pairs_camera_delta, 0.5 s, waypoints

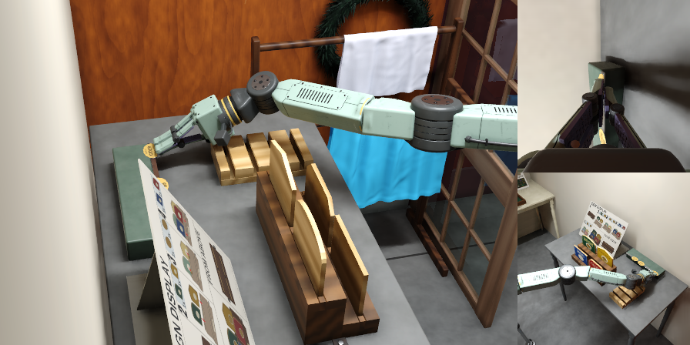R -202 -56 1599, -89 45 8, 39 66 64, 0. Base. Camera 1006, 2 -79 -62

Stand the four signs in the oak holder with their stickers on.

position x=+0 y=-2 z=-2 rotation rx=-2.5 ry=+1.3 rz=+0.5 grip=+1 | base forward=+0 left=+0 turn_left=+0.0
